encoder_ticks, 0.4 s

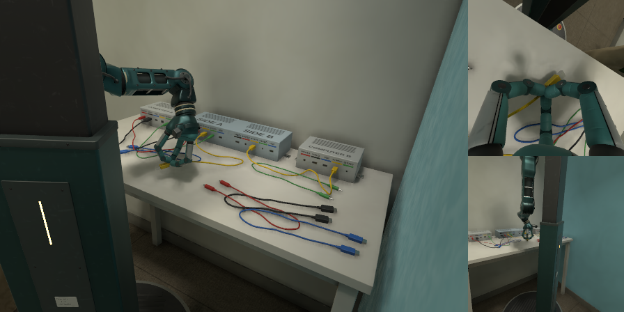R joints 51 -6 90 -33 -93 -111, 160 -174 44, -16 34 -93, 61 77 19, 0, tips 0 -10 136, 5 3 133, -9 5 136. Torso joints 840. Base. Camera -635 -320 454, 90 -5 -43, -3 -100 5
2633,1977,3077,1673,992,782,0,0,-10,136,5,3,133,-9,5,136,840,0,0,2048

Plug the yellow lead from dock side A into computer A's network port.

2596,1984,3108,1681,922,819,0,0,0,129,-4,-2,127,5,-3,125,840,0,0,2048
